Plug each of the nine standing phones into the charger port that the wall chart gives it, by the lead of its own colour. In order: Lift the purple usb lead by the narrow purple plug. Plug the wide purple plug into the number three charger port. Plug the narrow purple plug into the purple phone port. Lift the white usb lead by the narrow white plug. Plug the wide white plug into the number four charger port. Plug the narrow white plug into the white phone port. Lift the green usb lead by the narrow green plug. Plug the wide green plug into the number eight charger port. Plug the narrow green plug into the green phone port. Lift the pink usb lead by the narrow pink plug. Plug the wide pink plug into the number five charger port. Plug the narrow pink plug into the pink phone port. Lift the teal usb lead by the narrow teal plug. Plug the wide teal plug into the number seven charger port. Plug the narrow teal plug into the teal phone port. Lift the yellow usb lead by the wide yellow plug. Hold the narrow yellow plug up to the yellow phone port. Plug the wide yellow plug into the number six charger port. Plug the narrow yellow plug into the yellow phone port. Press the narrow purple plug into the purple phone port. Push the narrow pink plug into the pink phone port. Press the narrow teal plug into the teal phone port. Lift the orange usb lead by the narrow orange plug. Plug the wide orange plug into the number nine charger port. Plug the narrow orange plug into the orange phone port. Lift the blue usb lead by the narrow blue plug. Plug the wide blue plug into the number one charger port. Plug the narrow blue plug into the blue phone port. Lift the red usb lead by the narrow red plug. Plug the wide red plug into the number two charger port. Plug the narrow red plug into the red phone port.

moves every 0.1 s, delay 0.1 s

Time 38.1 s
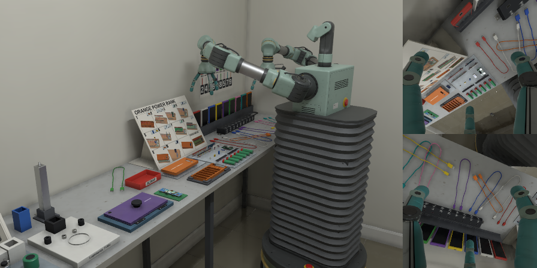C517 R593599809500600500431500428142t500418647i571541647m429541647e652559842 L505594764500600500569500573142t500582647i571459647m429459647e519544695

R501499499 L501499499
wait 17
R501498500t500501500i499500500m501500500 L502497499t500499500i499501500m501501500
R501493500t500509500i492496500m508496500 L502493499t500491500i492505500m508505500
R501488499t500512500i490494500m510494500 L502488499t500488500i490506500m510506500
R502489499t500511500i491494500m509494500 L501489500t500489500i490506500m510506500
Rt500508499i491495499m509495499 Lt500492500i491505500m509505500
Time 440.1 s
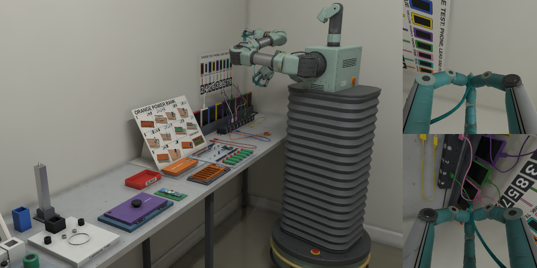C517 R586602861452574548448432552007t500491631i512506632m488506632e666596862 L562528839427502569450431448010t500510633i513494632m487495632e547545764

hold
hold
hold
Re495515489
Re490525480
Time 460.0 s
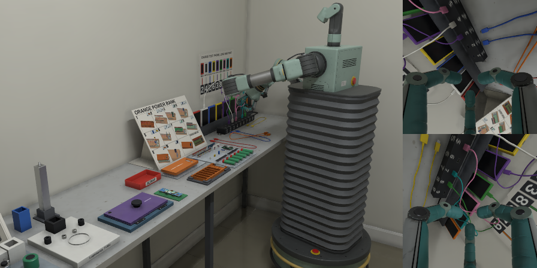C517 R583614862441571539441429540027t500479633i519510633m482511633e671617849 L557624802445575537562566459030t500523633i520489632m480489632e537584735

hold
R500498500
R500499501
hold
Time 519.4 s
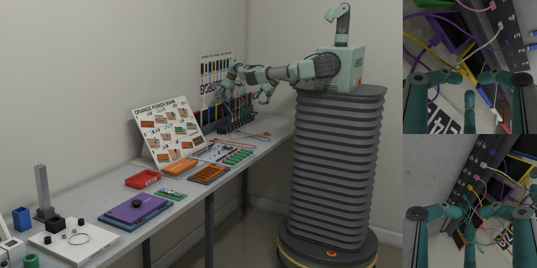C517 R584625844444574537438433541031t500477632i520512633m480512632e668605862 L530622840466591524576541449028t500522633i519489632m481489632e566573757

L524485475501499503500t500503500i503498500m497499500
L527487463503500505500
L526491455505500508500e475510452
L524494448507500510500e476510447
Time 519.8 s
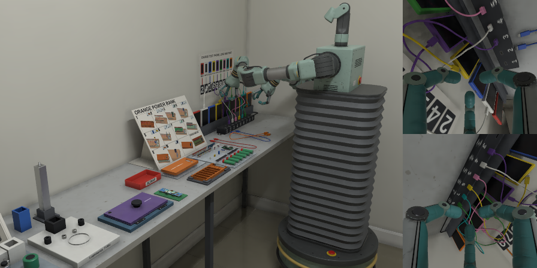C517 R584625844444574537438433541031t500477632i520512633m480512632e668605862 L538617832462589526574546451035t500526633i522487632m478487632e559575744

L524497443508500512500
L521499446508500511500
L517499455507500510500
L511499470504499507500
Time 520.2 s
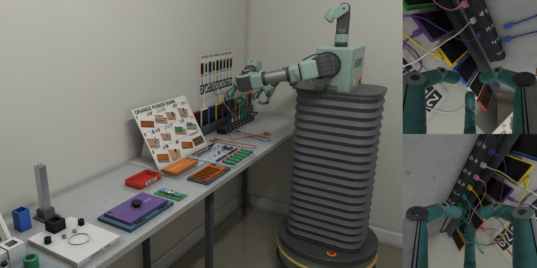C517 R584624843444574537438433541031t500477632i520512633m480512632e668605862 L545616813450580534566560456035t500526633i522487632m478487632e552579725

L506499484
hold
L501499499500500500500
hold
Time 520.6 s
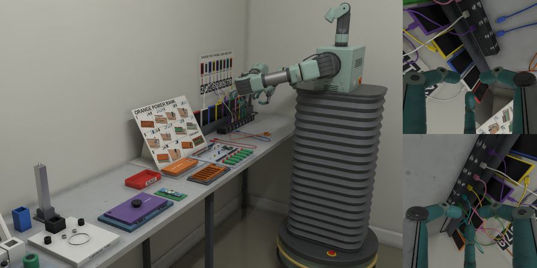C517 R584624844444574537438433541031t500477632i520512633m480512632e668605862 L547616808446577536564564458035t500526633i522487632m478487632e552580722

hold
R500500499500500499500
R497508502496500494500
R491519505492500488500
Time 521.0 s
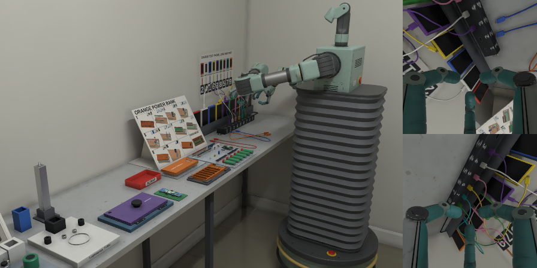C517 R584626844446576536436435541031t500477632i520512633m480512632e668605862 L547616808447577536564564458035t500526633i522487632m478487632e552580722

R482533511489500483500
R473543516488500481500 L501499499
R469544519490500485500
R469540519
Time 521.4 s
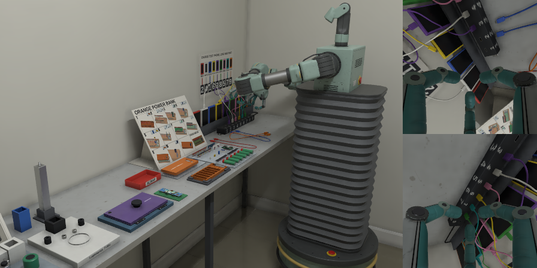C517 R576640849463590525425456549031t500477632i520512633m480512632e661604860 L547616808447577536564564458035t500526633i522487632m478487632e552580722

R472533518497500497500
R476527516
R480519514
R485513510501500501500
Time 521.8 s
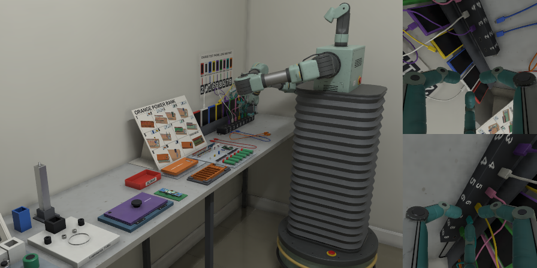C517 R567650855466592522424460551031t500477632i520512633m480512632e655606855 L547616808447577536564564458035t500526633i522487632m478487632e552580722

R491506506
hold
hold
hold
